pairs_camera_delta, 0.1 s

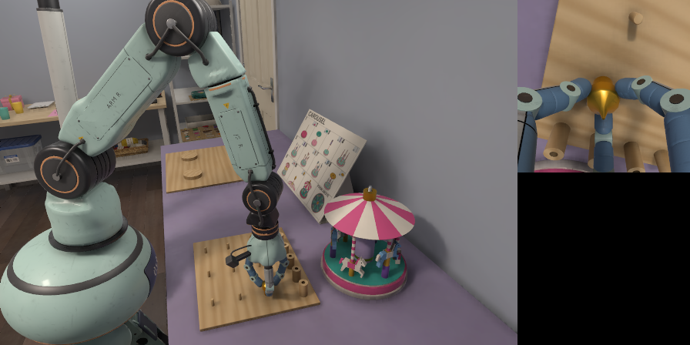R 22 267 795, 5 90 43, -8 -42 90, 25, tips 0 -21 146, 18 10 146, -18 10 146. Base. Camera 616, -5 -90 -42

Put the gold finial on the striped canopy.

position x=+0 y=-4 z=-2 grip=-15 thumb thumb_x=+0 thumb_y=+5 thumb_z=-2 index index_x=-8 index_y=-4 index_z=-4 middle middle_x=+8 middle_y=-4 middle_z=-3
